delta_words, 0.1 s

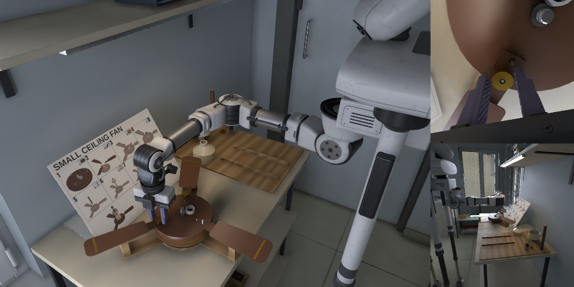R -189 731 706, 0 100 1, 94 0 -34, 31. Base. Camera 1624, -1 55 84, 100 2 0

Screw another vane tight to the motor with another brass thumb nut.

R right 0 ccw 12
